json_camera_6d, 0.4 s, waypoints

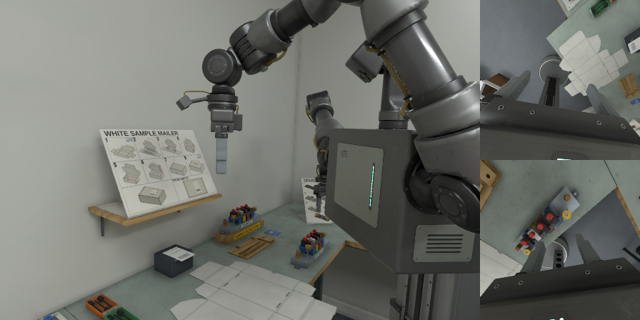R 412 240 1368, -3 99 12, 91 -3 42, 60. L -44 9 636, -3 99 12, -8 -12 99, 110. Camera 605, 3 -99 -12
{"right": {"position": [0.412, 0.240, 1.368], "rotation": [-0.419, -0.121, 0.900, 0.908, -0.026, 0.419], "gripper": 0.060}, "left": {"position": [-0.044, 0.009, 0.636], "rotation": [-0.996, -0.020, -0.084, -0.081, -0.122, 0.989], "gripper": 0.110}}

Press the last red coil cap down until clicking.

{"done": true}
